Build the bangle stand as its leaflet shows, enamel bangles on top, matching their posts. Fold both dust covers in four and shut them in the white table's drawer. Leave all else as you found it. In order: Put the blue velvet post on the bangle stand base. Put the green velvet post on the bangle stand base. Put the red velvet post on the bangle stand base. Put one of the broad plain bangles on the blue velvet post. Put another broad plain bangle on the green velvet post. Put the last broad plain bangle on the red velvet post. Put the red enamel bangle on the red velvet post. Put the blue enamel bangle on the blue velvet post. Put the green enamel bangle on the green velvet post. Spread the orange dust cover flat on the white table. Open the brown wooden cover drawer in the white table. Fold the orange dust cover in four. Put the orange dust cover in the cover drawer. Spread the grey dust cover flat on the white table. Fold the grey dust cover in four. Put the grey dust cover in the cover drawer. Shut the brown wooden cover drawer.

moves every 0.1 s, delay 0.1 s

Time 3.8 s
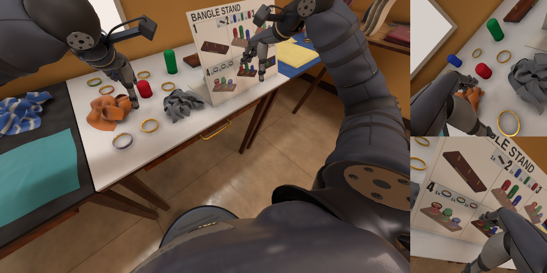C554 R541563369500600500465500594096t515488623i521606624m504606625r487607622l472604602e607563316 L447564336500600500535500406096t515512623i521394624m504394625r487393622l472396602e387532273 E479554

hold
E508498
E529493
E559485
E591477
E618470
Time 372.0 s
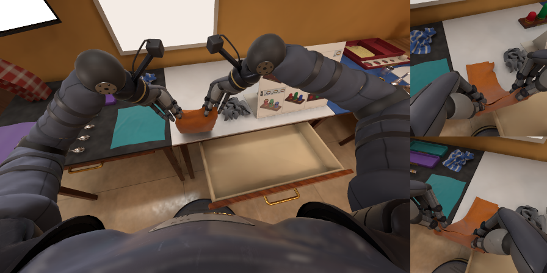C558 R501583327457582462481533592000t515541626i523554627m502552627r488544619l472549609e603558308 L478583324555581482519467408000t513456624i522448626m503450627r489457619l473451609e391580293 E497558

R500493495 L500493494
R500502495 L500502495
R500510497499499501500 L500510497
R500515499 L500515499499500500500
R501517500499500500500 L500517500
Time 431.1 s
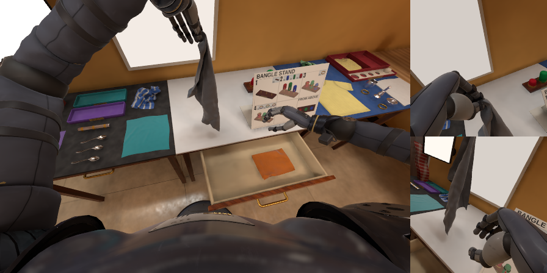C558 R566614337447583518451453574025t515526624i521567626m504567625r487567621l473569609e638551249 L495546365538590524520517404000t514454624i521448626m504455625r487453622l472451609e413545312 E497558

hold
hold
hold
hold
hold
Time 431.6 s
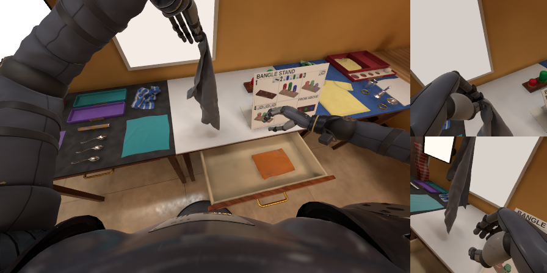C558 R566614337447583518451453574025t515526624i521567626m504567625r487567621l473569609e638551249 L495546365538590524520517404000t514454624i521448626m504455625r487453622l472451609e413545312 E497558

hold
hold
hold
hold
hold
R497500502499501502500t500495500i500506500m500506500r500506500l500506500 L498500500500501500500
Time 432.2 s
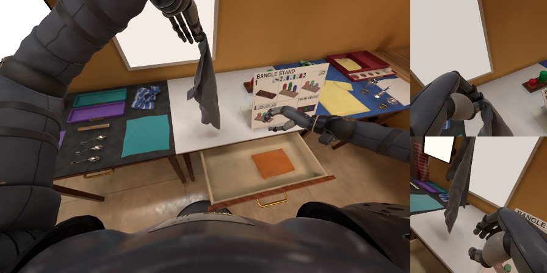C558 R566614337447583518451453574025t515526624i521567626m504567625r487567621l473569609e638551249 L495546365538590524520517404000t514454624i521448626m504455625r487453622l472451609e413545312 E497558

R493500504497502503500t500487500i500513500m500513500r500513500l500511500 L496500500500503500500
R490500506496503504500r500512500 L495500500500504500500
R487500507495504505500l500507500 L494500500501504500500
R487501508495504506500l500504500 L493500500501505499500
R487501508495504506500m500501500 L493500499500505499500
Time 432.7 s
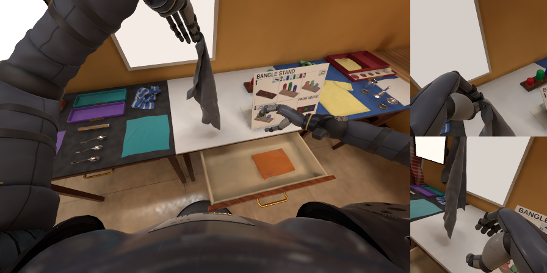C558 R560614340441579514460455580051t515514624i521580626m504580625r487580621l472582609e637558252 L493546365540589522513518402000t514454624i521448626m504455625r487453622l472451609e409547311 E497558

R487501507494505506500 L493500499500504500500
R487501508494505505500 L494500500500504500500
R487501508495504505500 L494499500500505500500e491500495
R487501508495504506500 L493500500500505500500
R487501507495505506500 L493500500500505500500
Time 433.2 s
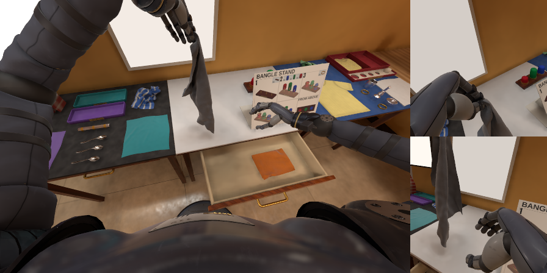C558 R552615344434574511471461587051t515513624i521580626m504580625r487580621l472583609e635564257 L489546365541589518505518402000t514454623i521448626m504455625r487453622l472451609e404549308 E497558

R487501507495504506500 L494500499500504500500
R487501507495504505500 L494500499500504500500
R487501508494504505500 L494500500500505500500
R487501508494505506500 L493500500500505500500
R487501507495505506500 L493500500500505500500
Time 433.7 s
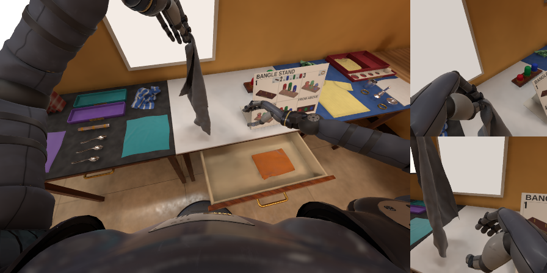C558 R544616349426566510484469594052t515513624i521580626m504580625r487580621l472583609e633566264 L485546365543589514495518402000t514454623i521448626m504455625r487453622l472451609e400550306 E497558

R487501507495504506500 L494500500500504500500
R487501507495504505500 L494499499500504499500
R487501507495504505500 L494500499500505500500
R487501507494504506500 L493500500500505500500
R487502507494505506500 L493500500500505500500
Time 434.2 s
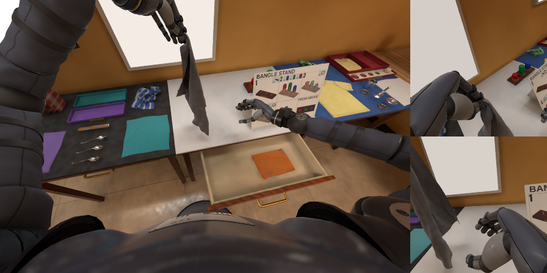C558 R537616353420559509494477597052t515513624i521580626m504580625r487580621l472583609e630568271 L482546364544589510487518402000t514454623i521448626m504455625r487453622l472451609e397552304 E497558

R487501508495505505500 L494500499500505500500
R487501507495504505500 L494500499500504500500
R487501507495504506500e493509510 L494500500500504500500
R486502507494504506500e493510509 L494500500500505500500
R487502507494505505500 L494500500500505500500
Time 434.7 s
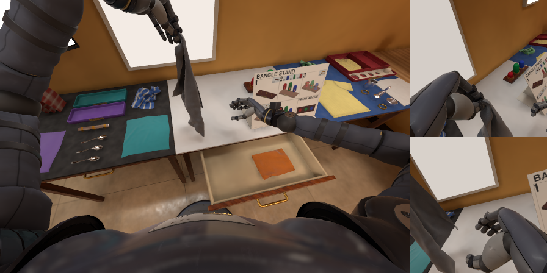C558 R529616357414551510505489599052t515513624i521580626m504580625r487580621l472583609e626571278 L479546364545589506477518404000t514454623i521448626m504455625r487453622l472451609e395553302 E497558

R487500508495505505500 L494500500500504500500
R487501507495504506500 L493500499500504500500
R488501507495504505500 L494499499500504499500
R490501505496504504500 L495500500500504499500
R492501504497503504500 L496500500500503500500
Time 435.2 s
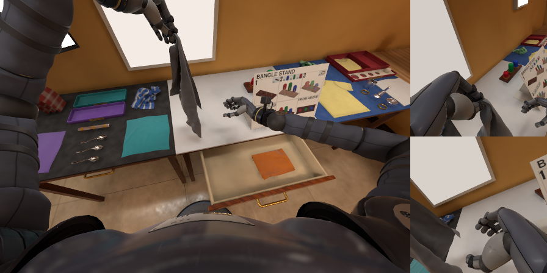C558 R523616361411544512513497599052t515513624i521580626m504580625r487580621l472583609e622575283 L476546364546589503471518406000t514454623i522448626m504455625r487453622l472451609e393555301 E497558

R495501503 L498500500500502500500
R497500501499500501500
hold
hold
hold
